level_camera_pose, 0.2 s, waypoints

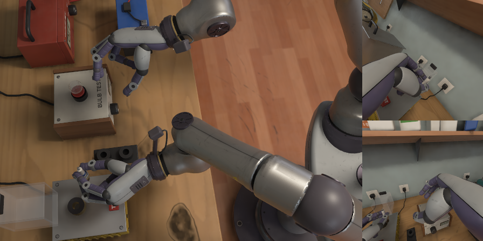R -146 694 387, -45 72 -53, -87 -22 43, 52, tips 16 17 137, 26 86 138, 5 85 138, -11 31 88. L -218 798 216, -91 27 32, 35 8 93, 7, tips 17 -39 137, 23 -62 138, 5 -62 137, -11 -28 71. Camera 988, -1 92 39, 100 1 0
R464673347455572447413478543052t500500500i500500500m500500500r500500500 L445699304409527532535508593007t500500500i500500500m500500500r500500500

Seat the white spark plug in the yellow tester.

L440700295410527534538508592000t501490497i499507498m500504498
